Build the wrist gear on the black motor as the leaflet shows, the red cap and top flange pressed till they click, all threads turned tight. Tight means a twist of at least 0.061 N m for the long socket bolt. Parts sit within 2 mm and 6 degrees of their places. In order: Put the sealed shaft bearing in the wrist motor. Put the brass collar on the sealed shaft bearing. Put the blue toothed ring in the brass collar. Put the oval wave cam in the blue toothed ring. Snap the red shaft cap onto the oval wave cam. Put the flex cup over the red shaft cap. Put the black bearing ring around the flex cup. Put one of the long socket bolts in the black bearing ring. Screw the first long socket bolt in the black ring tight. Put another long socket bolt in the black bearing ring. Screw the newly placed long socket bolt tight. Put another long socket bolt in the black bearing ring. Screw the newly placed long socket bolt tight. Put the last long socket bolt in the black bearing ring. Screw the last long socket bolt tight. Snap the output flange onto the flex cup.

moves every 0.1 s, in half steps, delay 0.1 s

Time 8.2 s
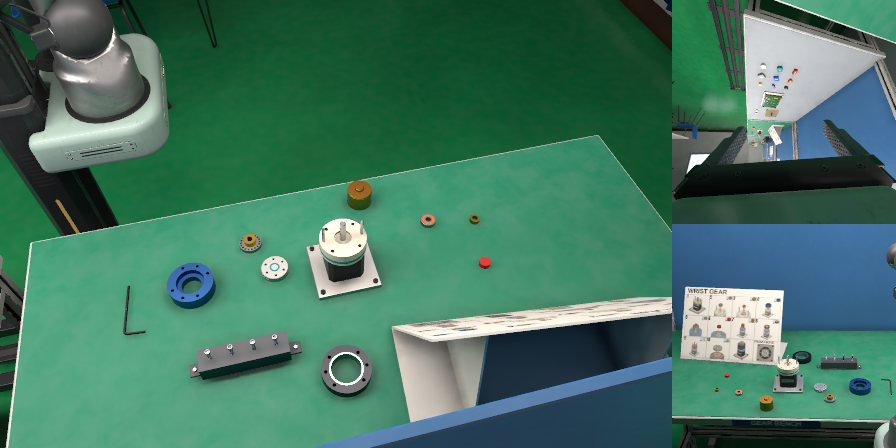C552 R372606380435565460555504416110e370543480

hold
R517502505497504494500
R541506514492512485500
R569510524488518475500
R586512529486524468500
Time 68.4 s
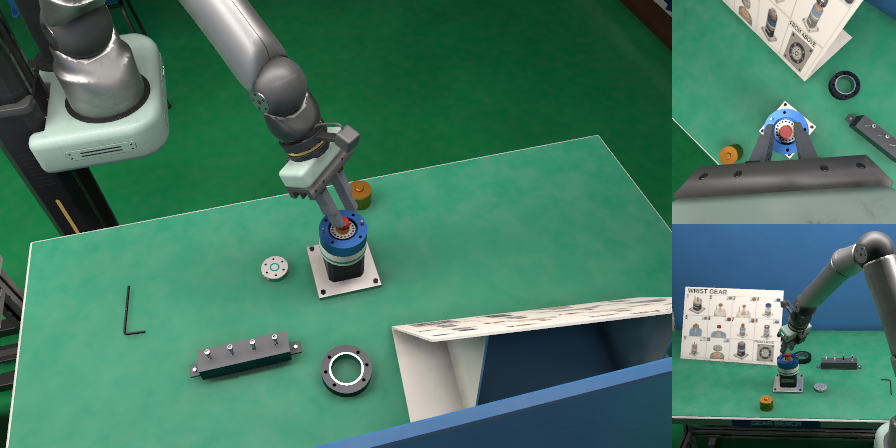C552 R504667386538590477448501415028e425556437

R507502539501508501500
R512512561503512503500
R516518579503516503500
R520522593500518503500
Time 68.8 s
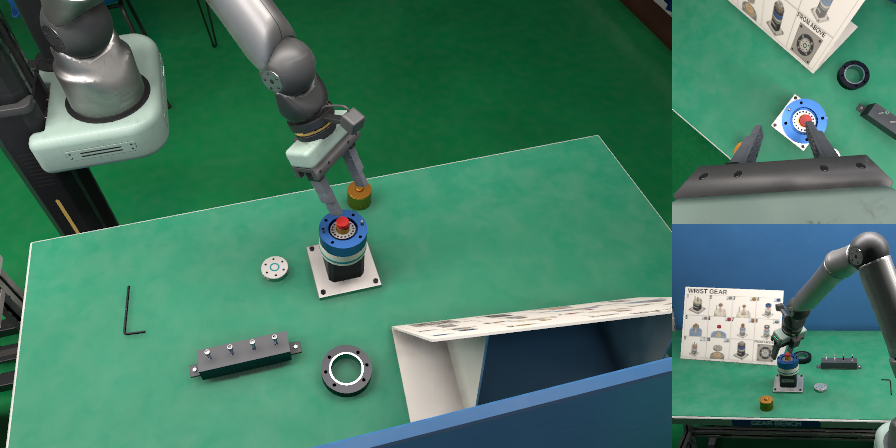C552 R505668396535591476441501419061e427554445

R520528596500518503500
R518536591503516503500
R513554576501514501500
R510570559500512503500
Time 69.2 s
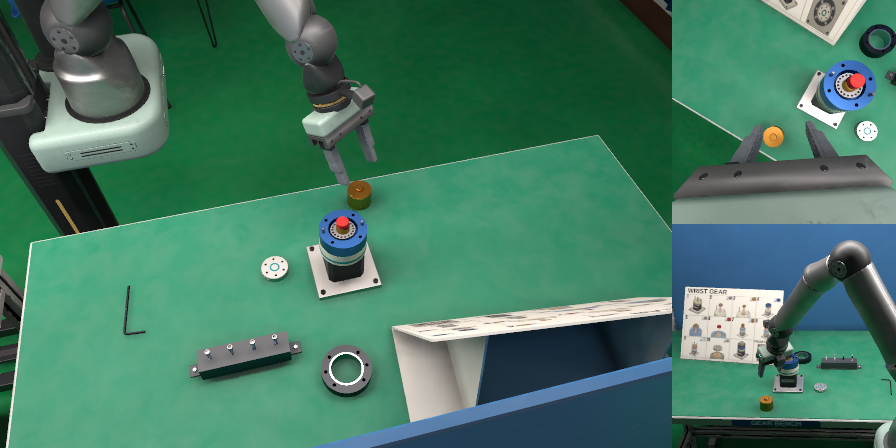C552 R510675417530591473431501427061e436556461

R508566535
R502548513500502500500
R499526501
hold
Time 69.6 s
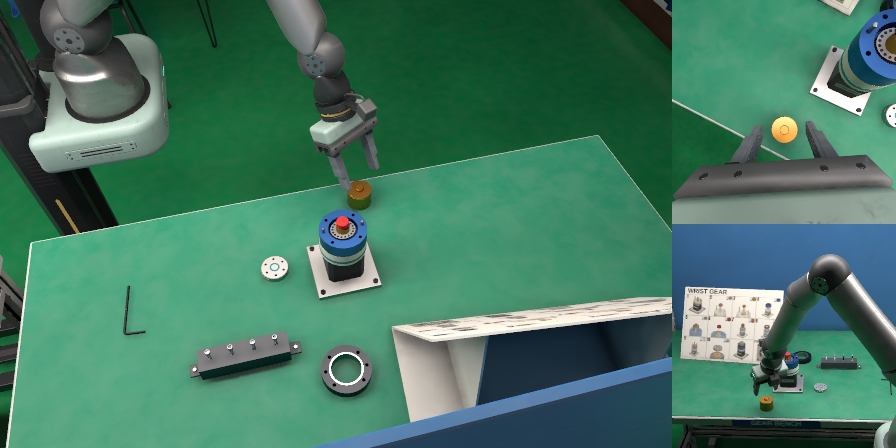C552 R511688423528592472428501430061e446562469

R500500500
hold
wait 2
R500512500
R501526501
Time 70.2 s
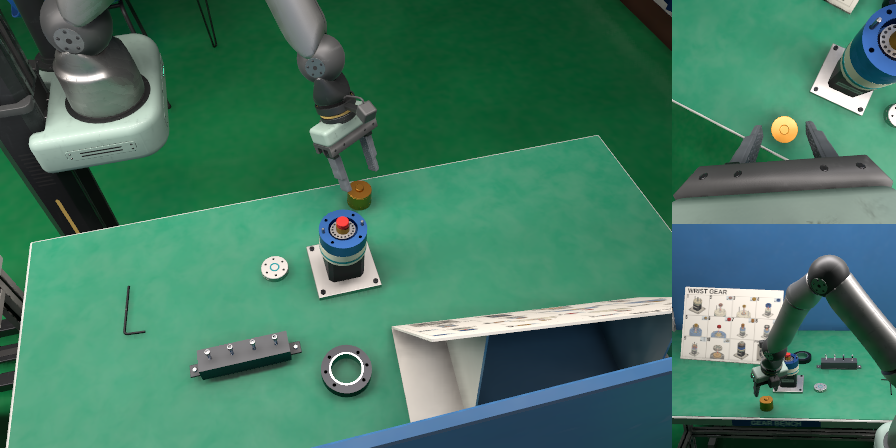C552 R511688423528592472428501430061e447563469

R501532501
R500532500
R501528499
R500524500
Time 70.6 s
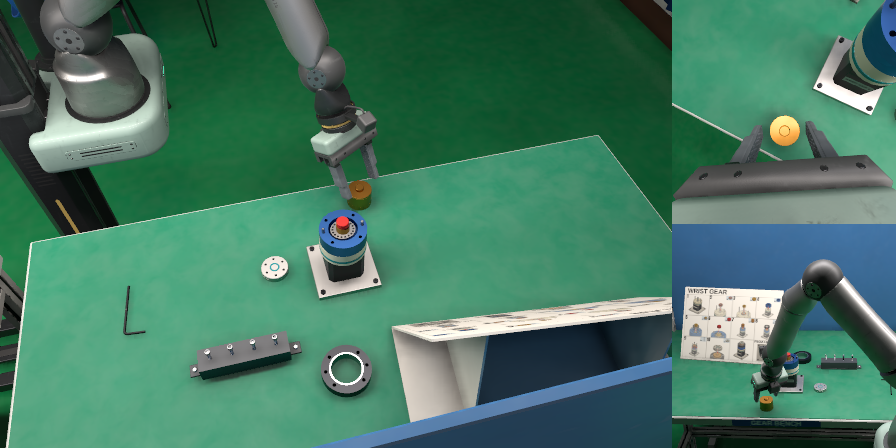C552 R511694423528592472428501430061e451566468

R500514500
hold
hold
hold
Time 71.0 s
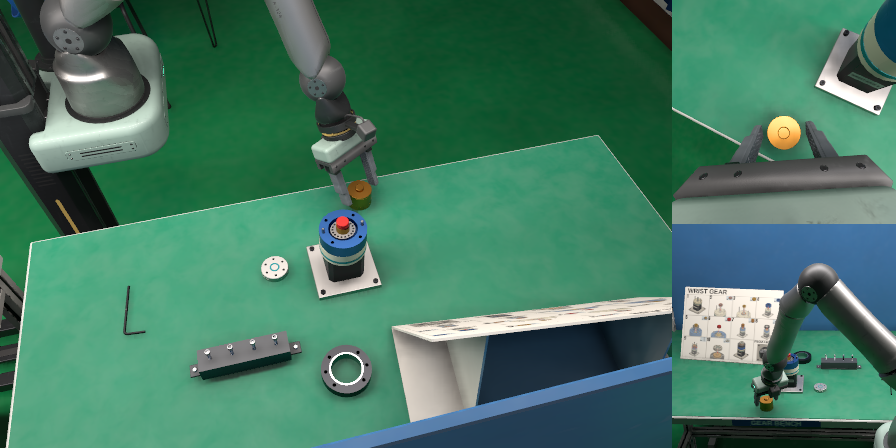C552 R511698423528592472428501430061e453569468

R499500501500500500460
R499500501500500500460
R500500500499500501460
R500500500500500500490
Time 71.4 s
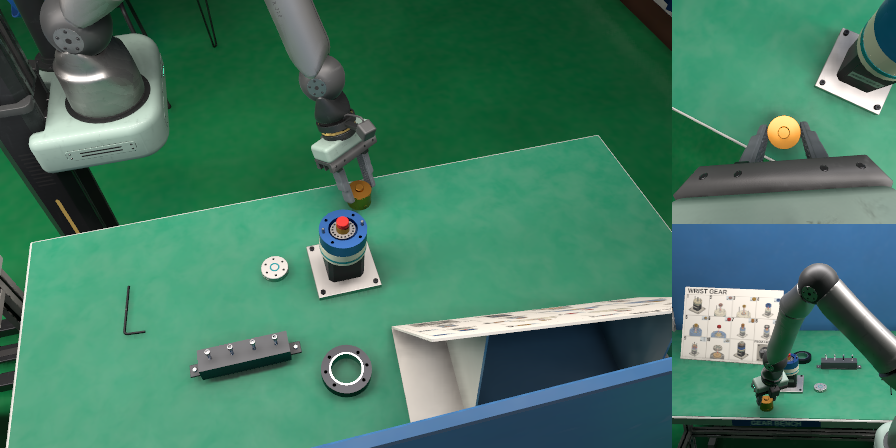C552 R511698423528592472428500430045e453568468

R500500500500500500490
R500500500500500500490
hold
hold
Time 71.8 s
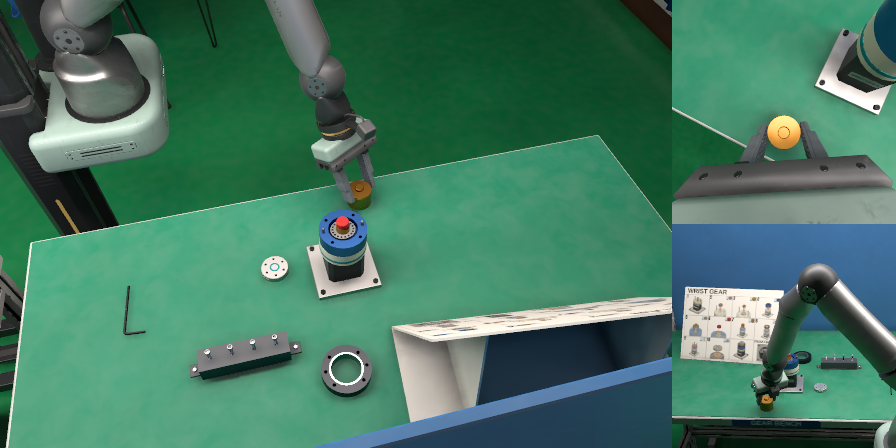C552 R511698423528592471428500430045e453569468

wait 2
R501470499
R500436494
R497414483
R493404469500498500500
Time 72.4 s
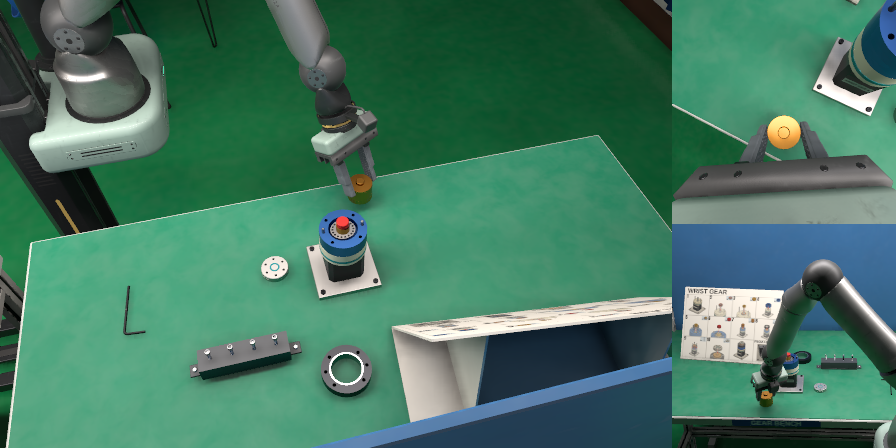C552 R511689422528592471428500430045e445562468

R490408449500496500500
R485420431500496500500
R484434418500496500500
R481446413500496500500
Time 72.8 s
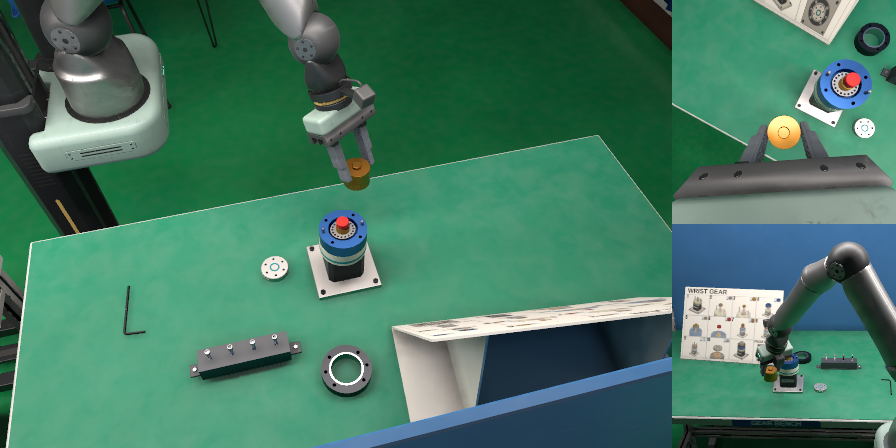C552 R509671412529592472430500429045e435555462

R482454409500494500500
R482460411500494500500
R485474431
R490492455500498500500
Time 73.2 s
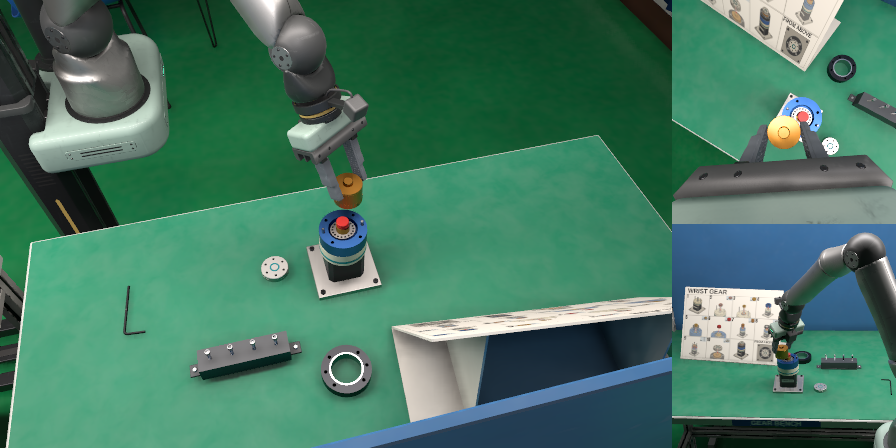C552 R504660390530592474433500426045e427553449

R494512475
R497522486
R498516496
hold
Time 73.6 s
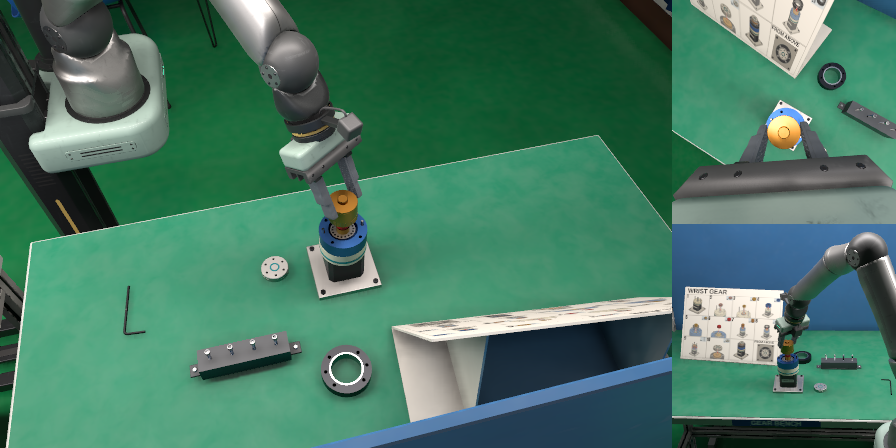C552 R503662385530592474434500425045e428555446

R500500500
hold
hold
hold
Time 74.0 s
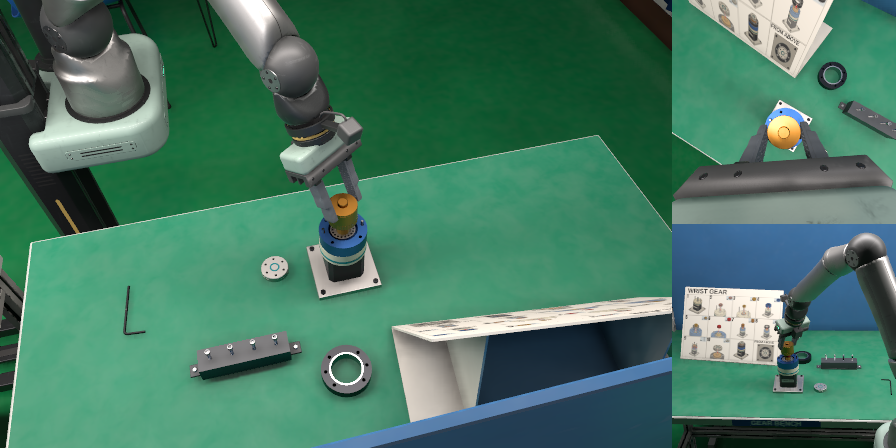C552 R503663385530592474434500425045e429555446

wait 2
R500500500
R500502500499500499500
R500504500
R500504500
R500508500
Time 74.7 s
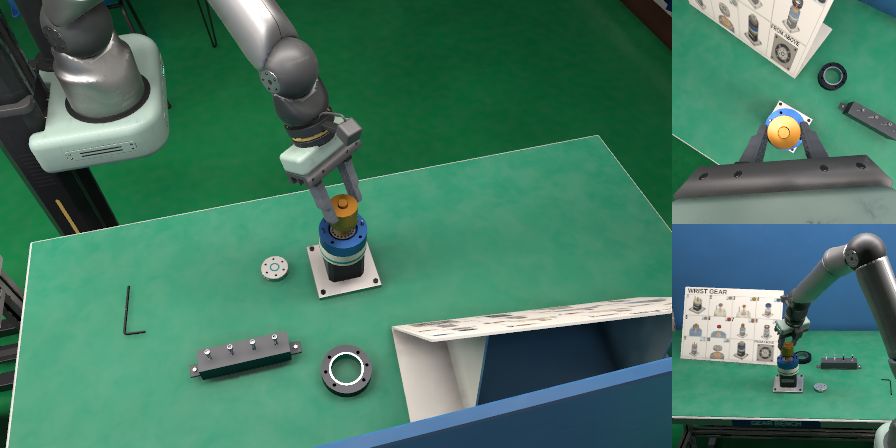C552 R503663385530591473434500425045e429555446

R500510500
R499512501
R499510501
R500510500
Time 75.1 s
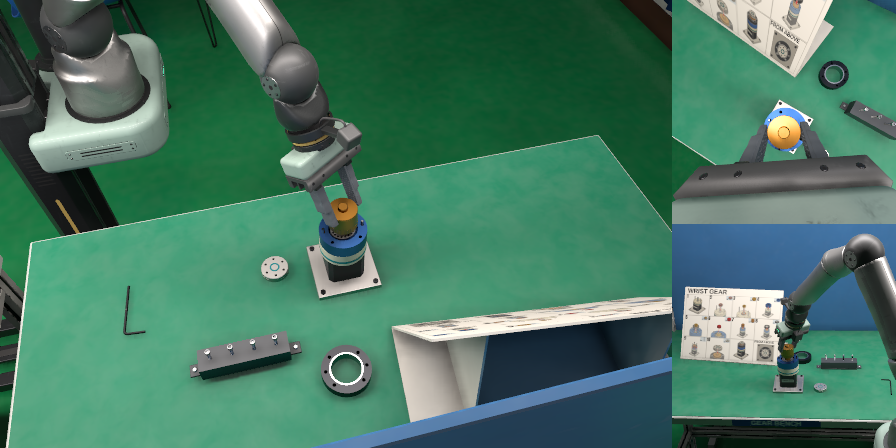C552 R503666385530591473434500425045e430556445

R500510500
R500510500
R500510500
R500510500
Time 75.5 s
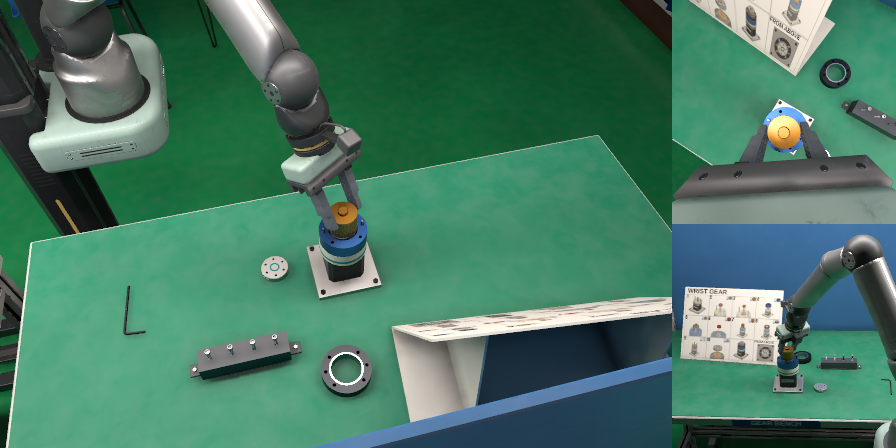C552 R503668385530591473434500425045e431556444

R500510500
R499510499
R500512500
R500508500
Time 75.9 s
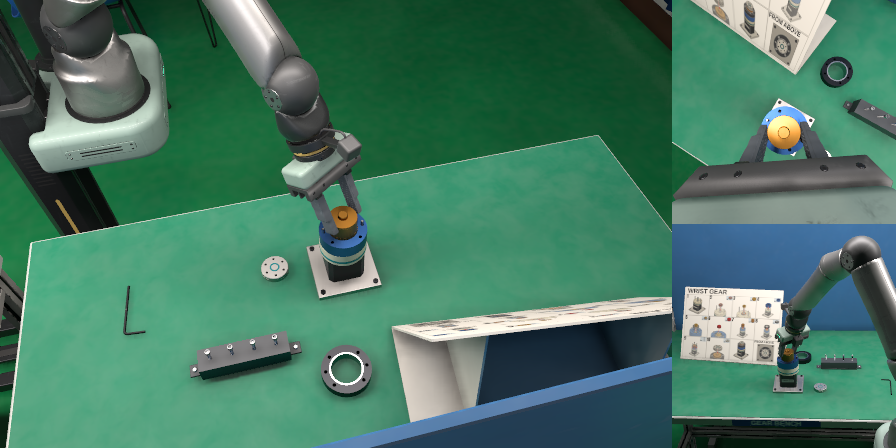C552 R503671385530591473434500425045e432557444

hold
hold
R500500500500500500510
R500500500500500500509
hold
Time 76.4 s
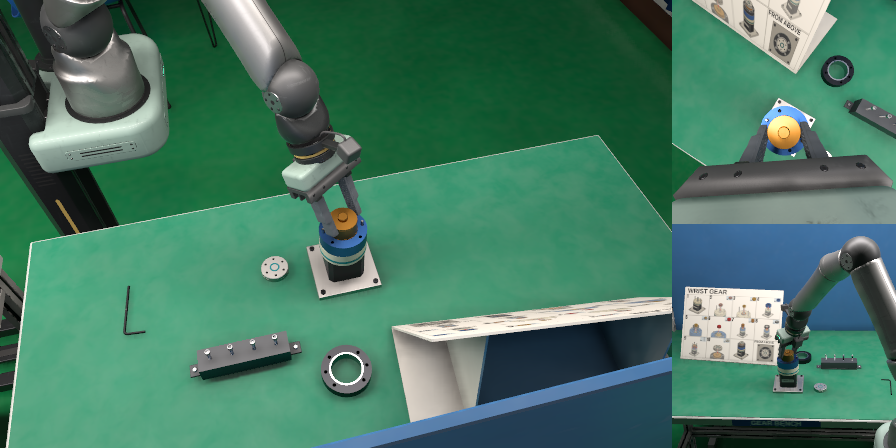C552 R503672385530591473434500425054e432558443

hold
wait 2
R500470500
R500444497
R498444487
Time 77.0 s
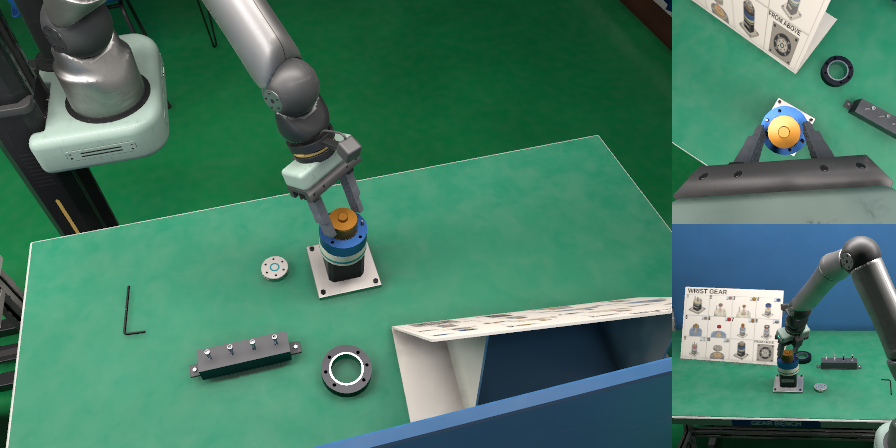C552 R503669385530591473434500425054e431557444

R499466472500500500539
R501500449
R501532432500502500500
R502554419499502499500
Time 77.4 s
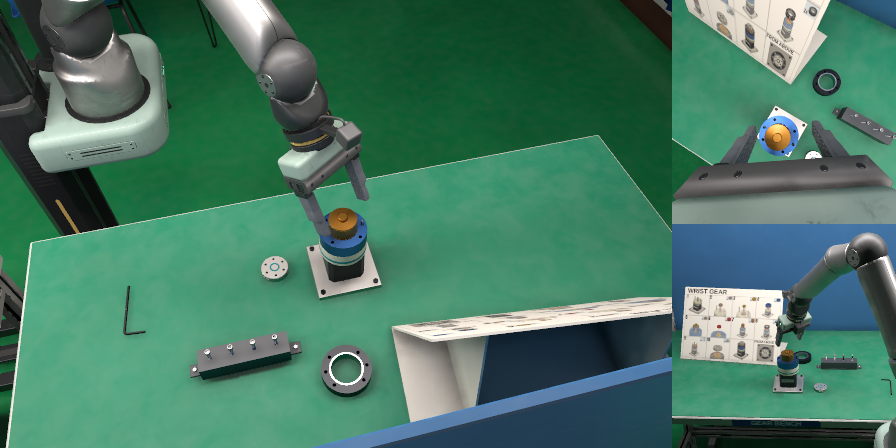C552 R503662378531591473434500425093e429556442

R500560412499502499500
R500564409499502499500
R500566412499502499500e511558422
R500564412497502497500e508562425
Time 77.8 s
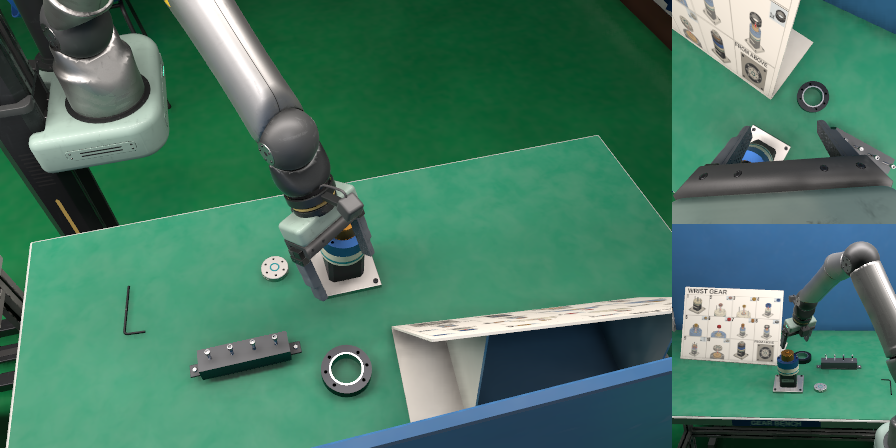C552 R503675359530591472433500426093e435567427

R499560414498502496500
R499550431
R499538449499502499500
R501532470
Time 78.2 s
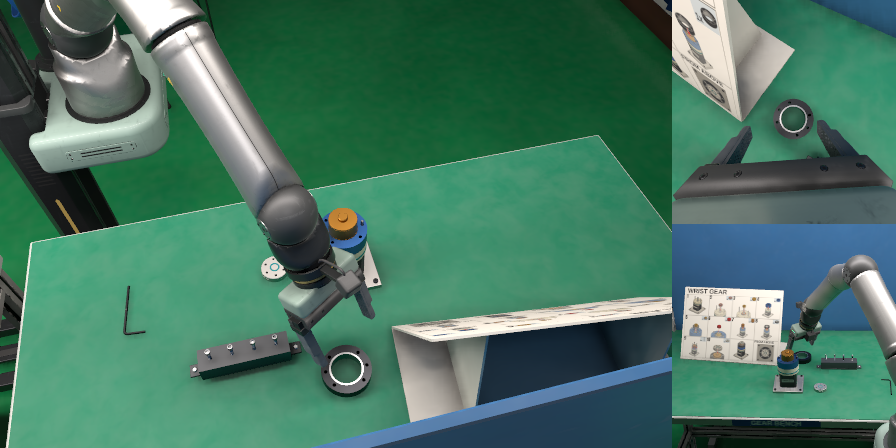C552 R503689340531590471431501427093e437583410

R501530484
R501518493
hold
hold
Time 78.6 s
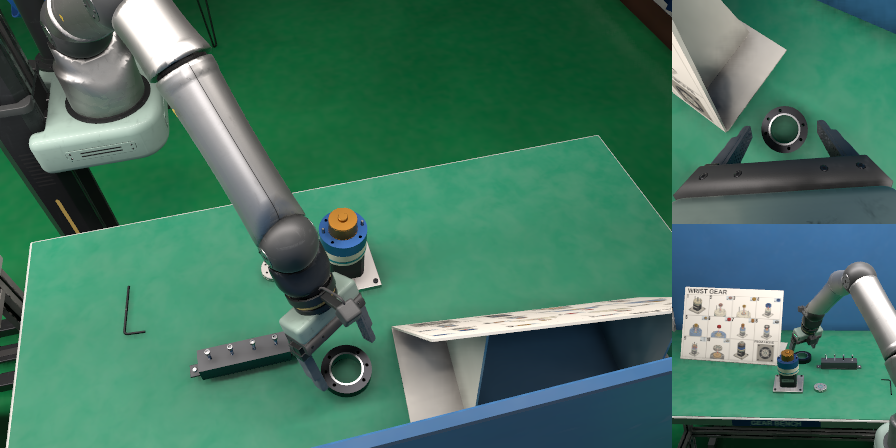C552 R503694337531590471431500428093e437586408

hold
hold
R500512500
R500524500
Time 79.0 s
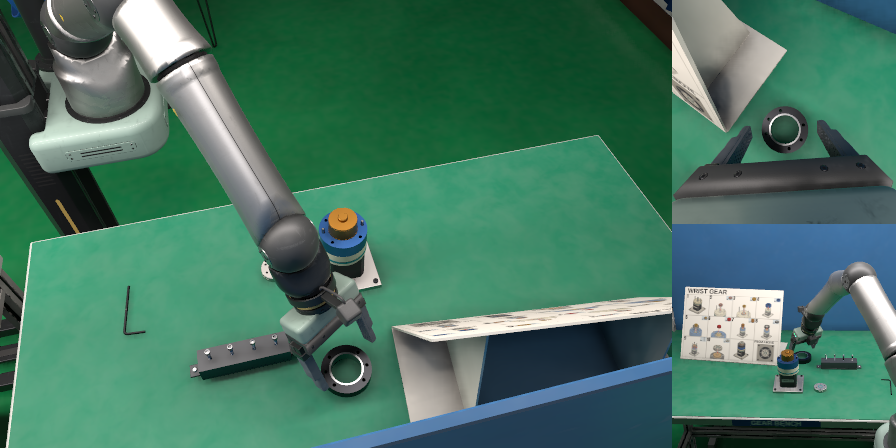C552 R503694337532590470431500428093e438586408

R500528500
R499528501
R499526501
R500522500
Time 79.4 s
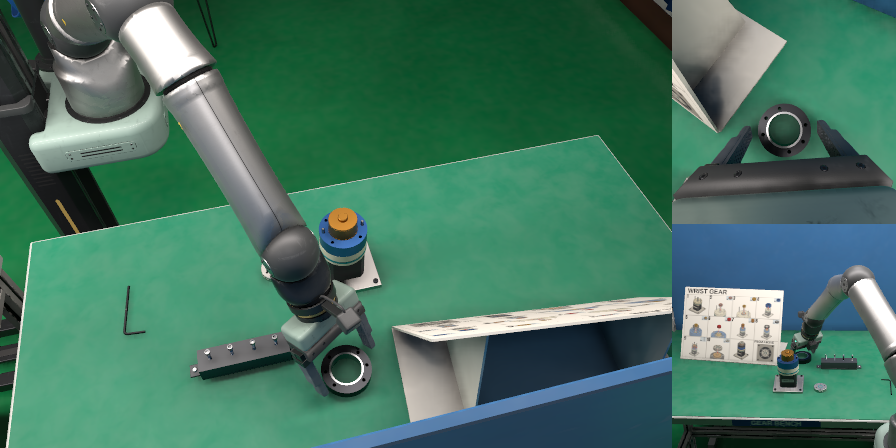C552 R503700337531590470431500428093e439589407

R500512500
R500504500
hold
hold
R500500500500502500460
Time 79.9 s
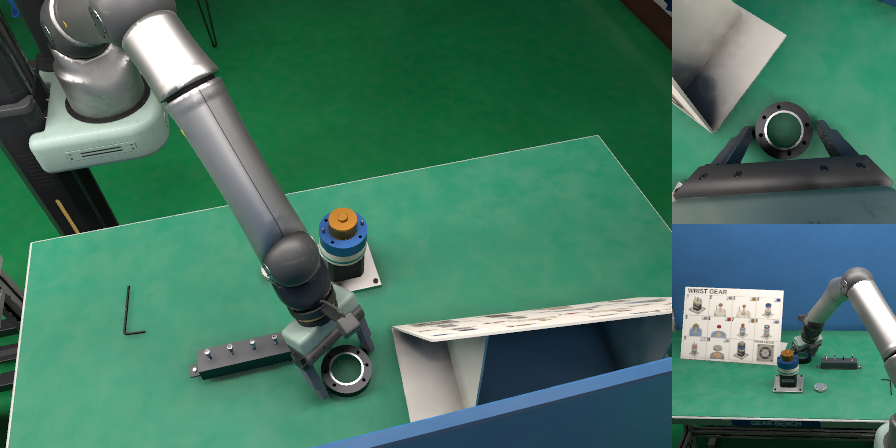C552 R503703337531590470431500428093e439591406

R500500500500502500460
R500500500500500500460
R500500500500500500490
R500500500500500500490
R500500500500500500490
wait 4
R501470501
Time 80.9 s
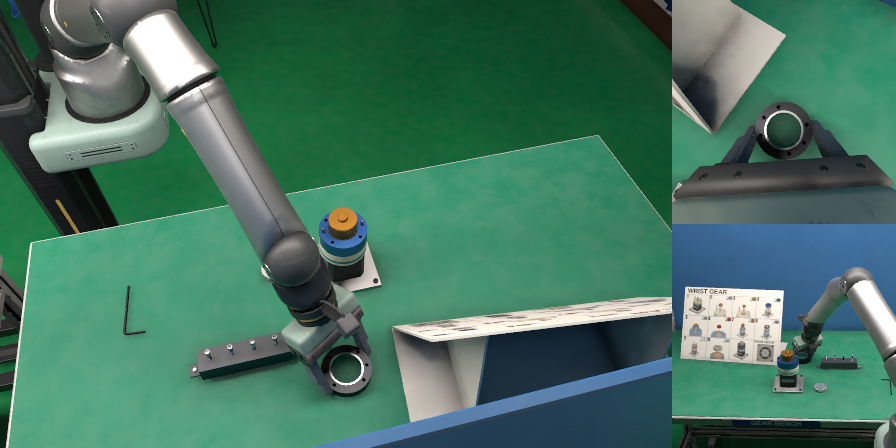C552 R503703337531590470430500428077e439591406

R502438504
R500410514
R499402530500498500500
R500402550
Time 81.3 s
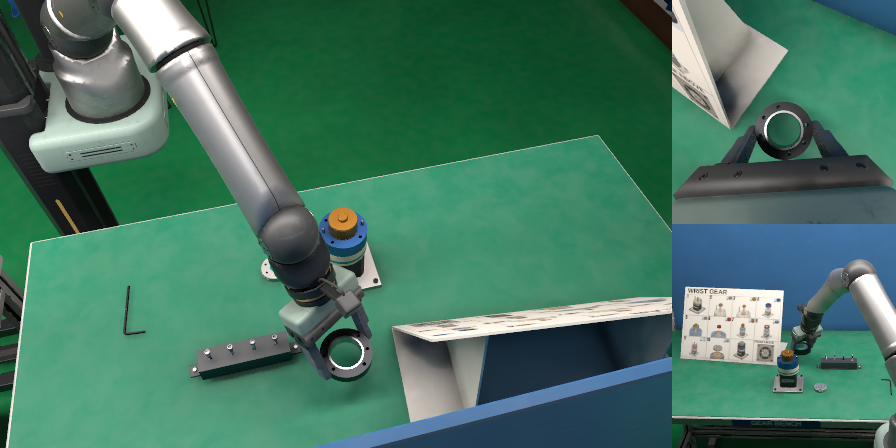C552 R503689339531590470431500428077e437584410

R499414565500498500500
R499428576500496500500
R498440586500496500500
R498448592500496500500
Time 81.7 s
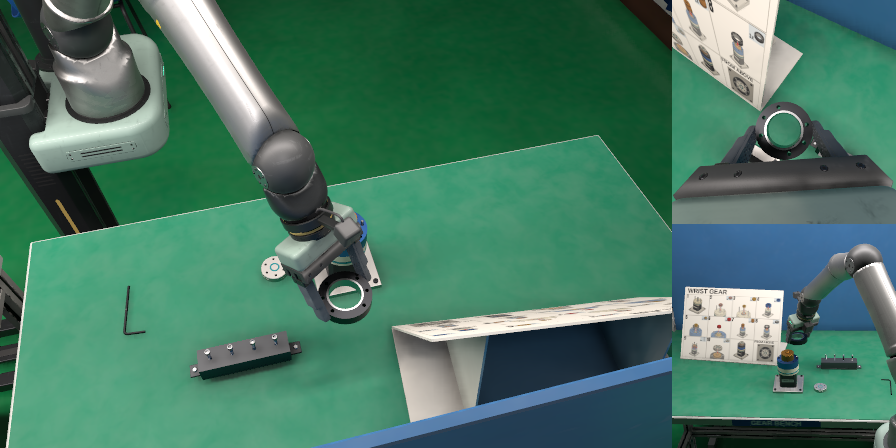C552 R503671354532590471432500426077e433568423

R500450596500496500500
R498452595500496500500
R498458589
R499480571500498500500
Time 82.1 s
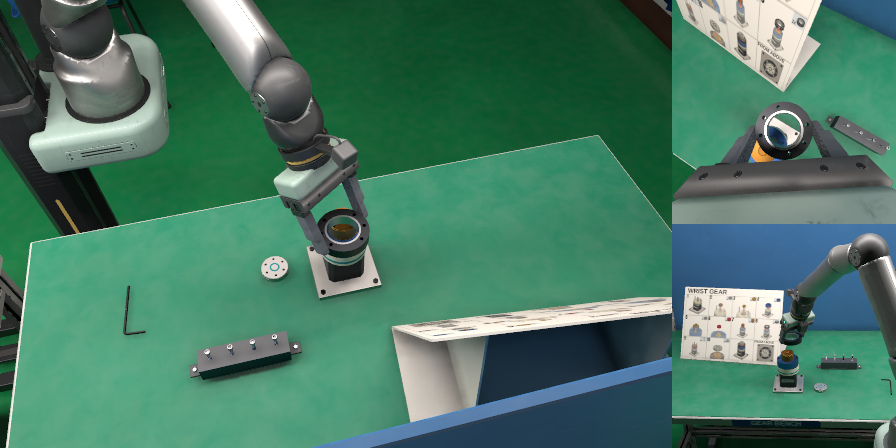C552 R502661375533590472434500425077e428557438

R500502550500498500500
R499522530500498500500
R500530517
R500520506
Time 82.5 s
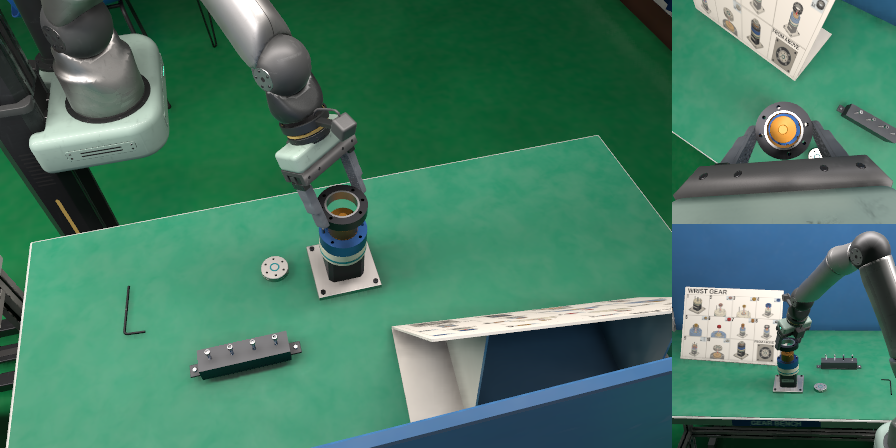C552 R502663385533590472435500424077e426554445

hold
R499498501
R500498500
hold
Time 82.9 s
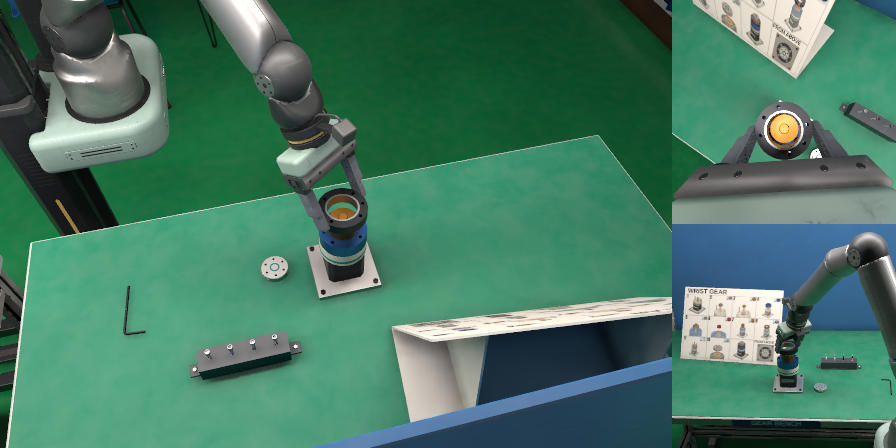C552 R502665386533590472435500424077e428555445

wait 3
R500498500
R500500500
R500502500
R500504500
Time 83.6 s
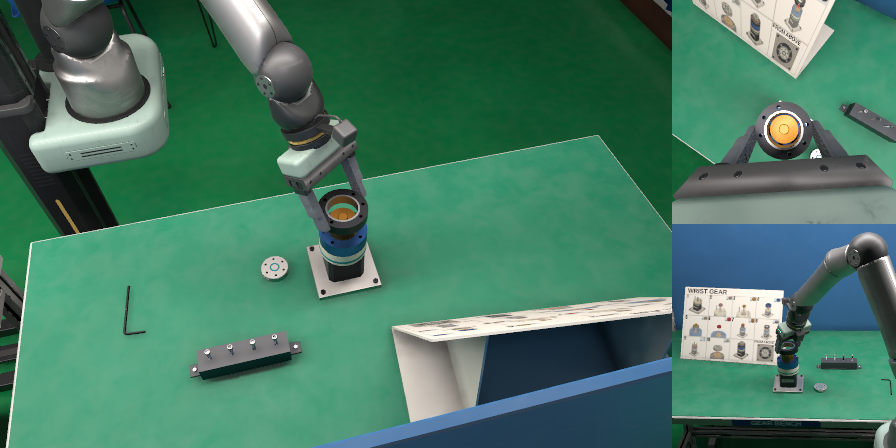C552 R502665385533590472435500424077e428555445

R500506500
R500508500
R499508501
R499508501
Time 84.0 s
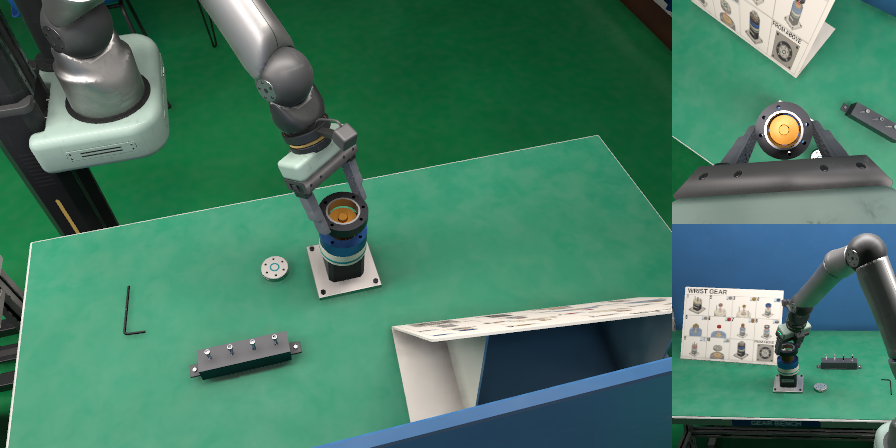C552 R502667385533590472435500424077e429555444

R500508500
R500510500
R500508500
R499508499
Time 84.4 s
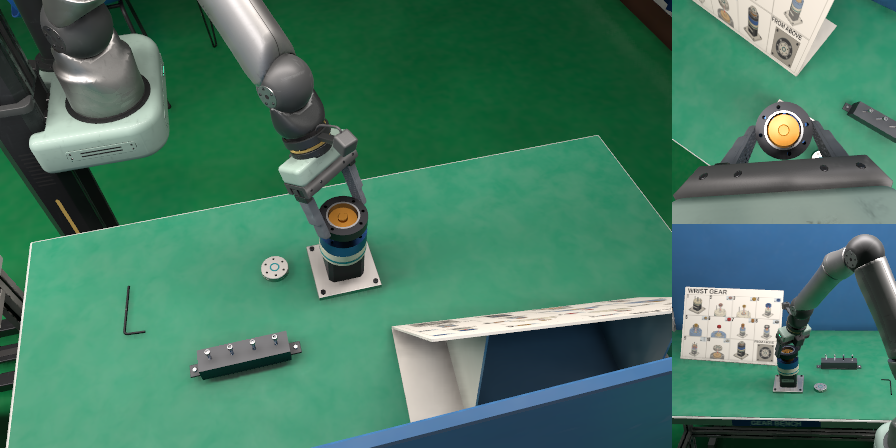C552 R502670385533590472435500424077e430556443

R499508499
R499508501
R499508501
R500496500
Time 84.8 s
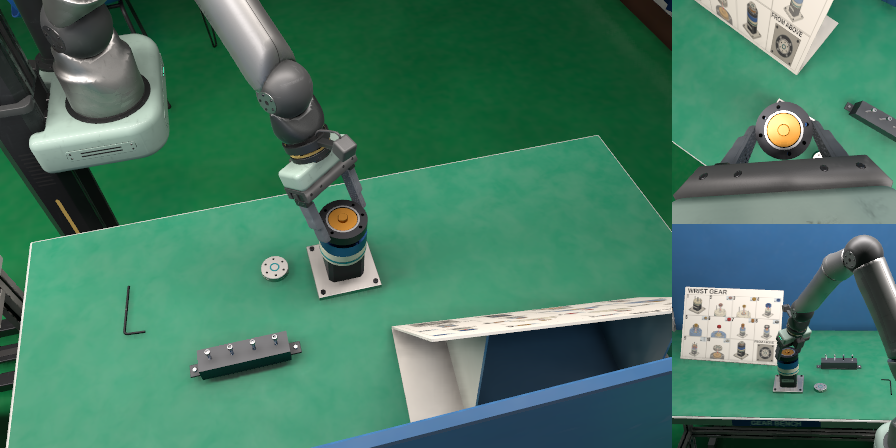C552 R502672385533590472435500424077e431557443

hold
R500492500
hold
hold
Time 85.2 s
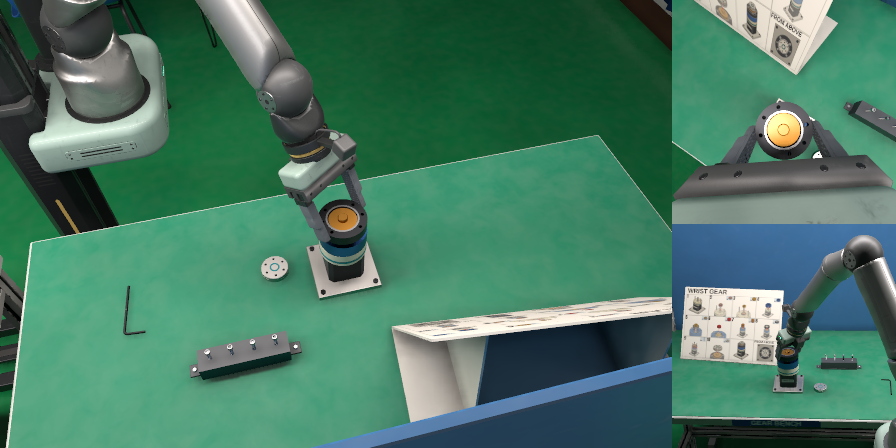C552 R502671385533590472435500424077e431557443

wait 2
R500500500
R500504500499500499500
R500506500
hold
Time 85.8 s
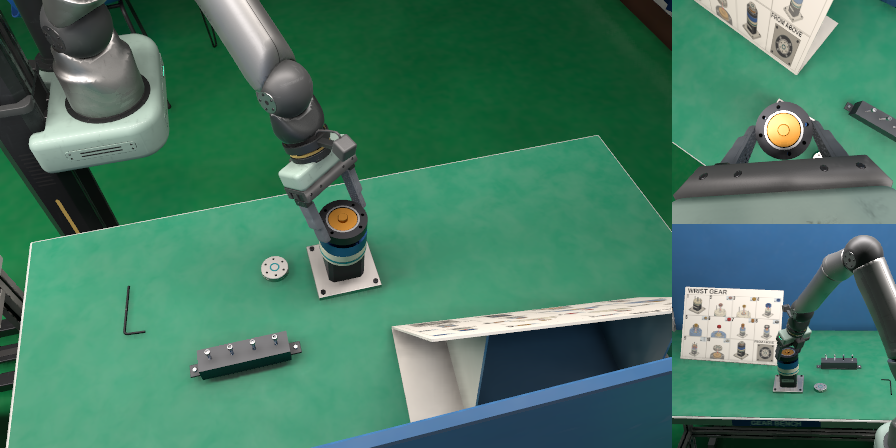C552 R502672385533590472435500424077e431557443

R500498500
R500500500
R500502500
R500504500
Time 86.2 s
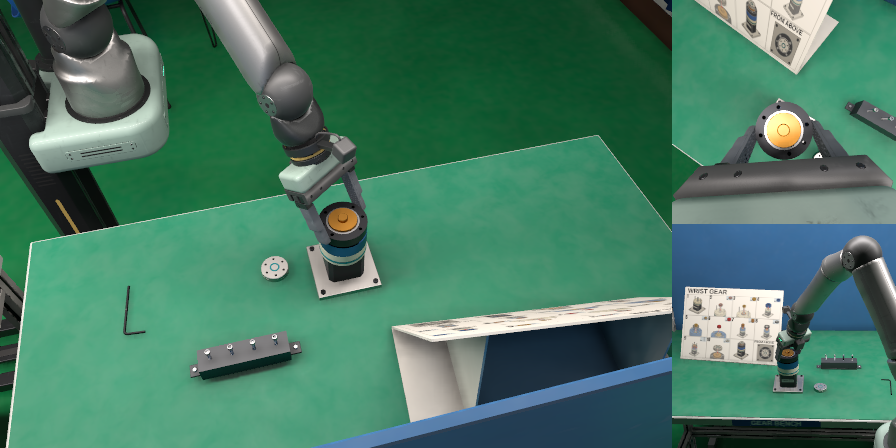C552 R502673385533590472435500424077e431558442

R500504500
R500504500
R500506500
hold
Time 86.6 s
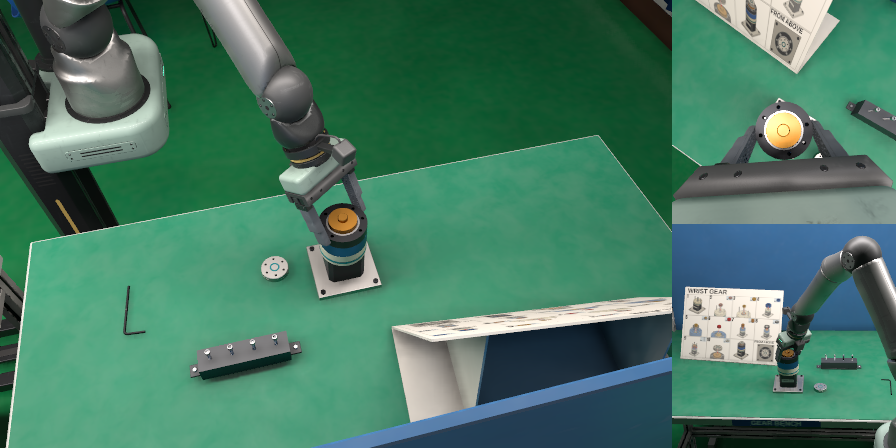C552 R502674385533590472435500424077e432558442

R500504500
hold
R499504499
R499504501500500500500
R500504503
R501504501
R503504500
hold
R501504499
hold
R500504497
hold
R498504496
R499504499
R497504500
hold
R496504502
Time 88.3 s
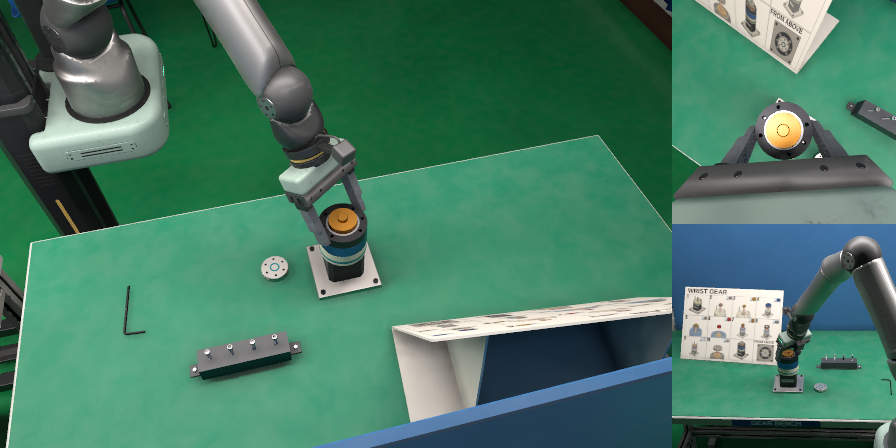C552 R502674385533590472435500424077e432558442

R497504503
R499504504
hold
R502504504
R503504506
R504504504
R506504503
R507504501
R507504501
R508504500
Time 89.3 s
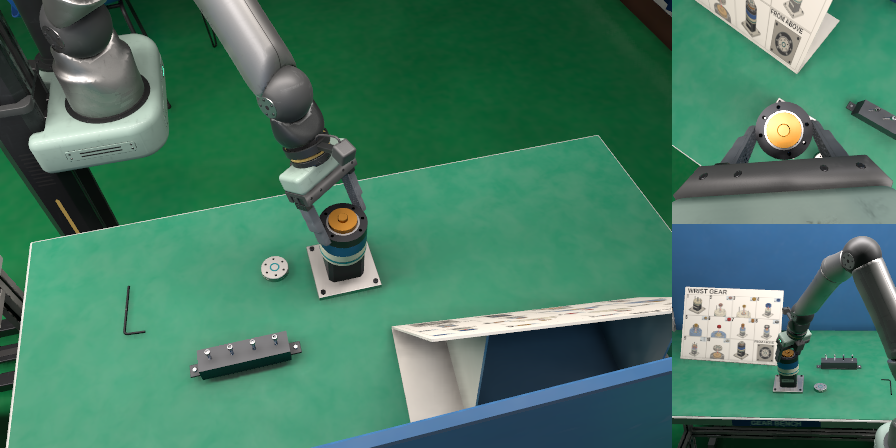C552 R502674385533590472435500424077e432558442

R510504498
R508504497
R506502497
R503502497
R499504499
R497504500500502500500
R496504502
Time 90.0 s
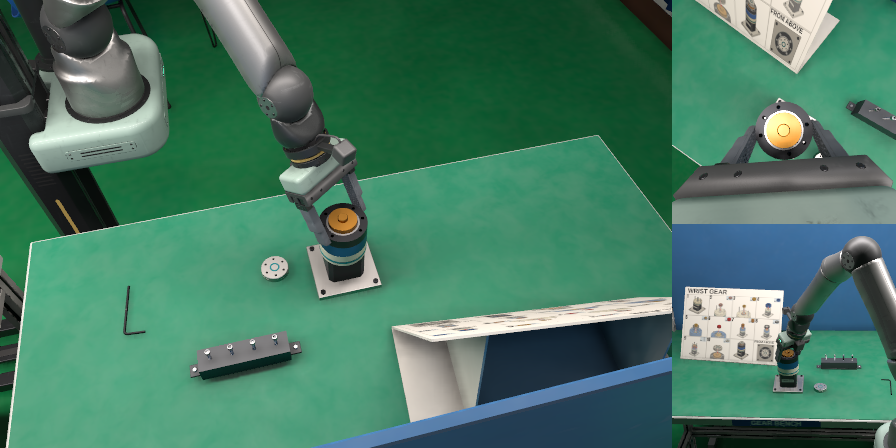C552 R502674385533590472435500424077e432558442

R494504503500502500500
hold
R496504502
hold
R494504500
R492504500
hold
R489504500
R486504500
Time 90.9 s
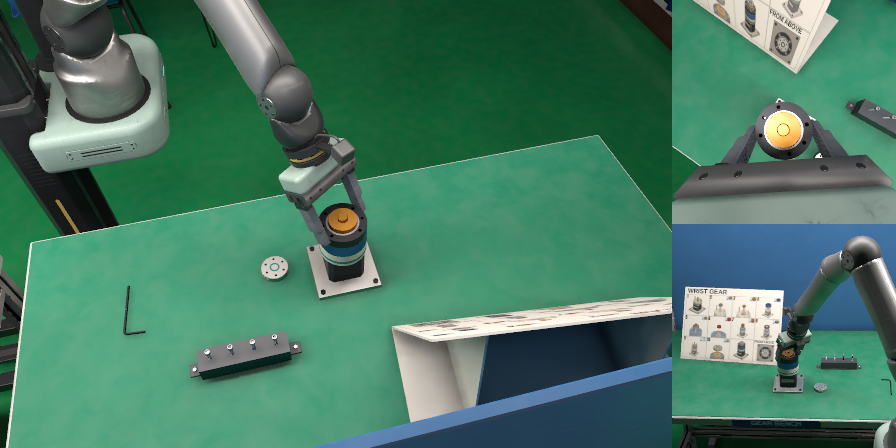C552 R502674385533590472435500424077e432558442

R484504502
R487506502
R492506500501500501500
R496506499
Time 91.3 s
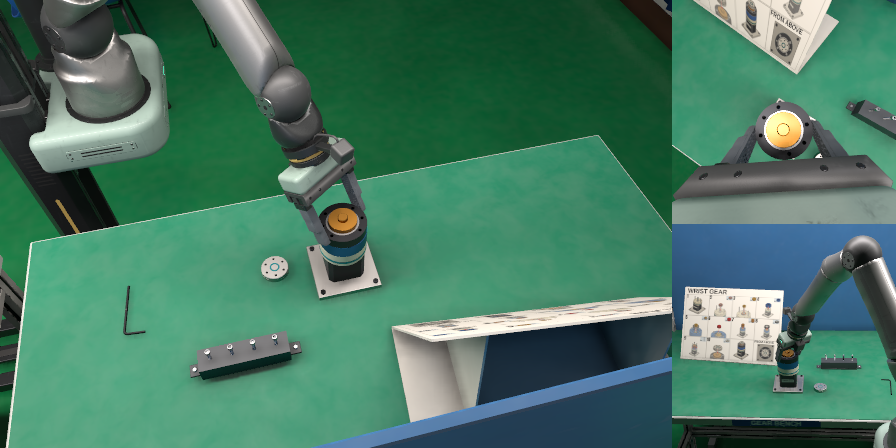C552 R502674385534590472435501424077e431558442

R499504499500500500500
R501502499
R503498500
R504498501
R503500500
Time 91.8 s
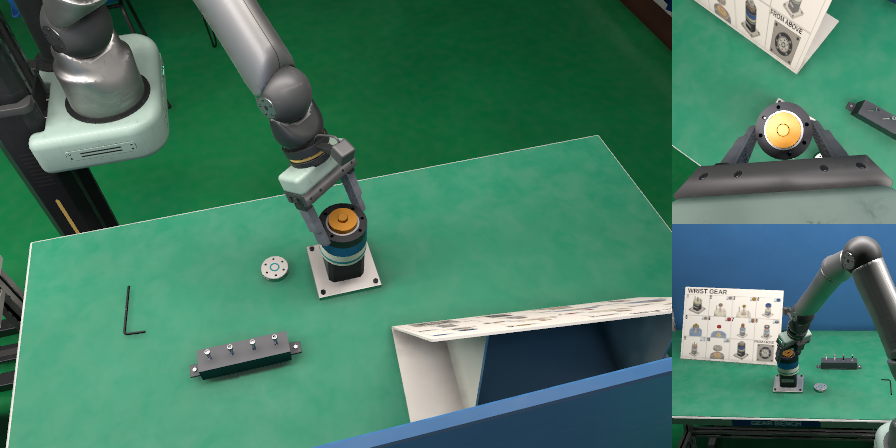C552 R502674385534590472435501424077e432558442

R503502500
R501502501
hold
R502504504
R500504506
hold
R500504508
R500504511
R499504513
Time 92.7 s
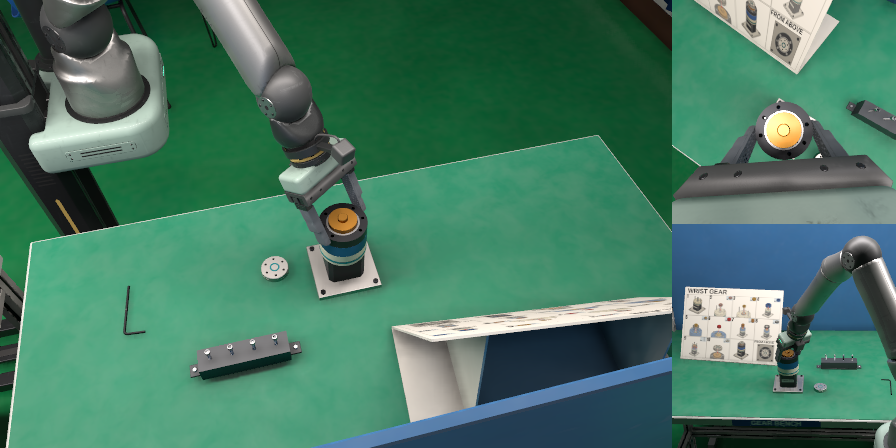C552 R502674385534590472435500424077e432558442

R500504514
R503504511501502501500
R502504507
R502504504500500503500
R501502501499498501500
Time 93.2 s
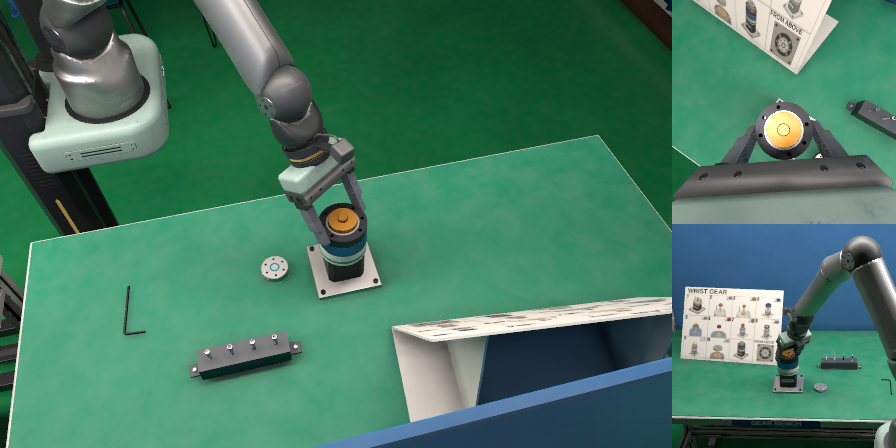C552 R502674385534590471435500424077e432558443

R501500499499496501500
R500498497
hold
R498500496500500500500
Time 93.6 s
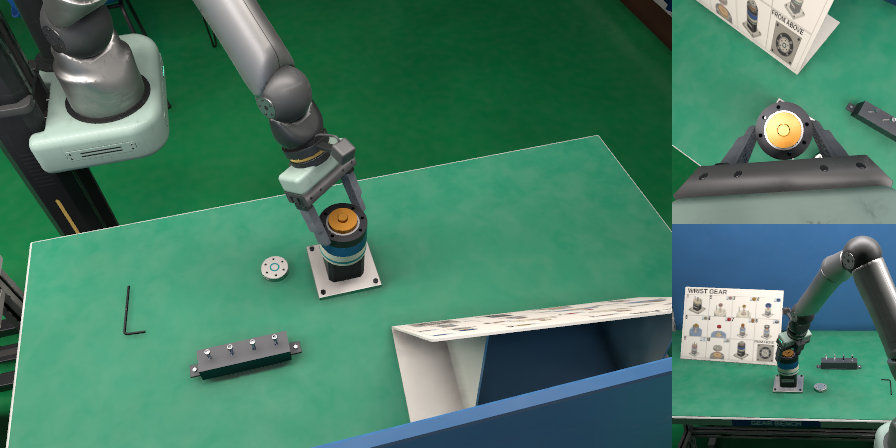C552 R502674385534590472436500423077e432558442

R497502497500502500500
R500502497
R501502499
R501504499
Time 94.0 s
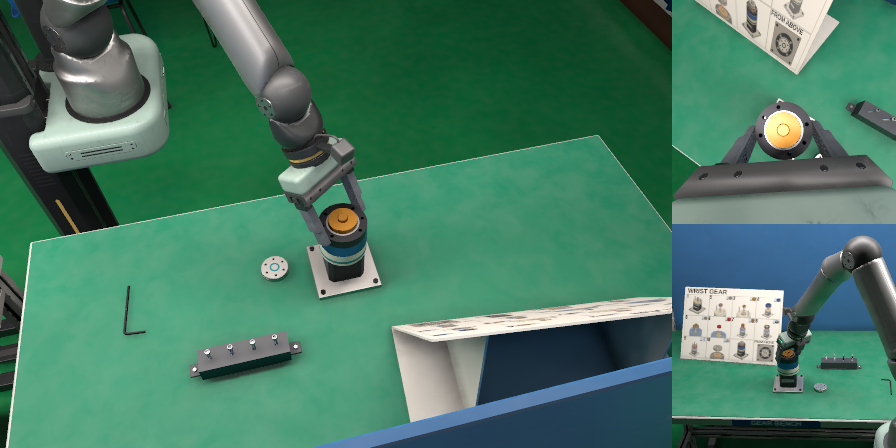C552 R502674385534590472435500424077e432558442

R504504498
R506504500
R507504498
R510504498
R513504498
R513502498
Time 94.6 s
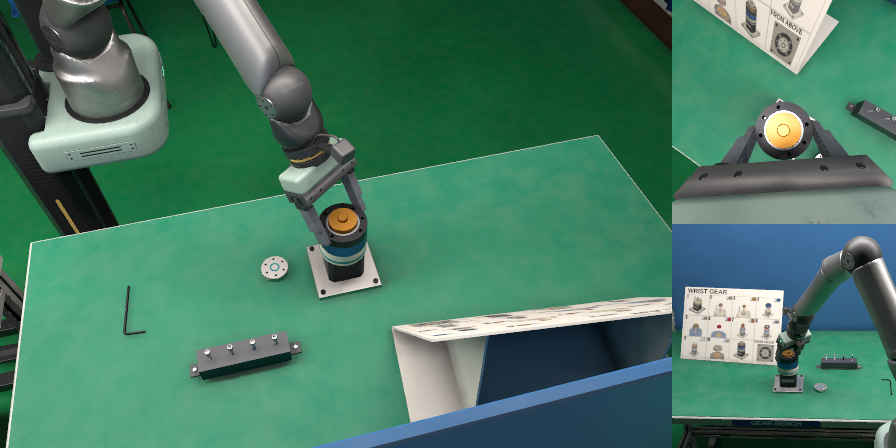C552 R502674385534590471435500424077e432558442

R510500498
R506498500500502500500
R501496501
R499498501
